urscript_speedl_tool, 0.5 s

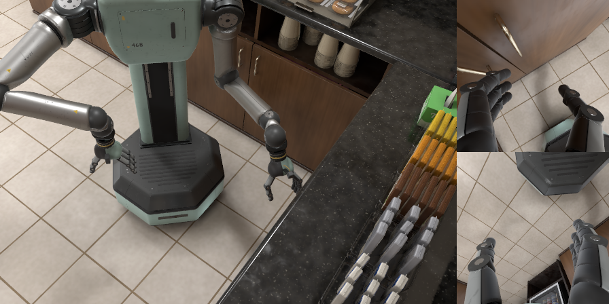R -354 1287 898, 0 100 0, 99 0 16, 126, tips 0 -75 145, 23 74 147, 0 74 147, -23 74 147. L 273 1341 845, 24 87 -43, -94 10 -32, 81, tips 0 54 146, 23 -44 147, 0 -44 147, -23 -44 147. Camera 1915, 4 79 61, 100 -5 0

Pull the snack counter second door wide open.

speedl(in_tool([0.114, -0.200, 0.001, 0.00, 0.00, 0.00]), a=5) # right
rq_move(0) # right
set_thumb([0.000, 0.000, 0.000]) # right
set_index([0.000, 0.000, 0.000]) # right
set_middle([0.000, 0.000, 0.000]) # right
set_ring([0.000, 0.000, 0.000]) # right
speedl(in_tool([0.018, -0.009, 0.053, 0.19, 0.64, -0.17]), a=5) # left
rq_move(152) # left
set_thumb([0.000, -0.026, 0.001]) # left
set_index([0.000, 0.020, 0.000]) # left
set_middle([0.000, 0.020, 0.000]) # left
set_ring([0.000, 0.020, 0.000]) # left
